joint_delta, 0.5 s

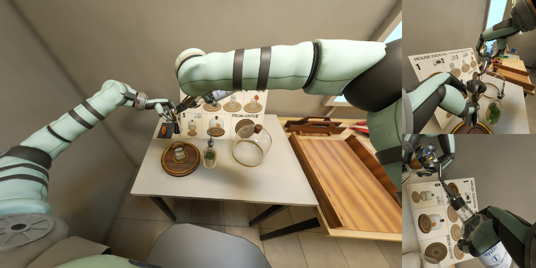R joints 115 22 -85 87 94 -104 89, 520 70 290, 27 -44 -86, 90 44 6, 21, tips 12 20 102, 17 55 103, 4 50 103. L joints 38 67 -22 101 136 -69 33, 467 205 227, -35 -69 -64, -89 46 -1, 6, tips 12 -26 104, 13 -52 105, 6 -38 53. Torso joints 279. Base. Head 13 43. Camera 121 21 565, 65 16 -74, 22 -98 -2

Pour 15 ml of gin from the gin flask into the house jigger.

R501499500500502498501485t504533486i500483495m500488494 L499501501501500500500494t501487496i502513496m500500501 E500500
